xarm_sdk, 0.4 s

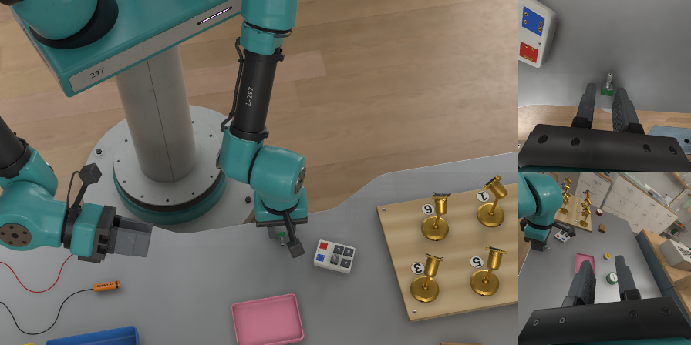R 656 -296 263, 61 76 -22, 69 -37 62, 30. L 642 -30 15, 0 0 -100, -48 -88 0, 26. Camera 1292 -445 1398, -47 27 -84, 54 84 -3
right.set_servo_cartesian([655.6, -296.3, 263.3, 109.6, -48.9, 126.5])
right.set_gripper_position(275)
left.set_servo_cartesian([642.0, -29.5, 15.5, -180.0, 0.0, -28.5])
left.set_gripper_position(233)

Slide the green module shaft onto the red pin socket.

right.set_servo_cartesian([655.6, -296.1, 263.4, 109.5, -48.9, 126.5])
left.set_servo_cartesian([642.0, -29.3, 15.7, -180.0, 0.0, -28.5])
left.set_gripper_position(0)
